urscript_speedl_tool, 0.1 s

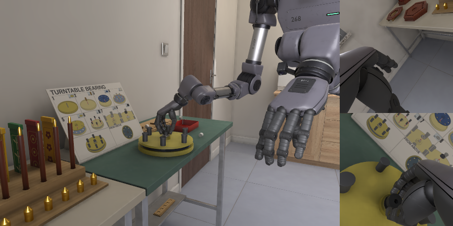R -14 285 1038, 1 100 1, -96 1 27, 25, tips 16 28 124, 22 67 125, 5 69 125, -12 63 122, -32 64 109. L 213 156 450, 0 100 0, 79 0 61, 96, tips 15 12 123, 26 -105 124, 5 -106 125, -16 -106 122, -40 -102 103. Base. Camera 360, 0 19 98, 100 -1 0

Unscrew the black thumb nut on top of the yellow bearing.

speedl(in_tool([-0.004, -0.006, -0.004, 0.01, 0.00, -2.20]), a=5) # right
rq_move(228) # right
set_thumb([0.000, 0.000, 0.000]) # right
set_index([0.000, 0.000, 0.000]) # right
set_middle([0.000, 0.000, 0.000]) # right
set_ring([0.000, 0.000, 0.000]) # right
set_little([0.000, 0.000, 0.000]) # right
speedl(in_tool([0.000, 0.000, 0.000, 0.00, 0.00, 0.00]), a=5) # left
rq_move(0) # left
set_thumb([0.000, 0.000, 0.000]) # left
set_index([0.000, 0.000, 0.000]) # left
set_middle([0.000, 0.000, 0.000]) # left
set_ring([0.000, 0.000, 0.000]) # left
set_little([0.000, 0.000, 0.000]) # left
set_base([0.000, 0.000, 0.00])
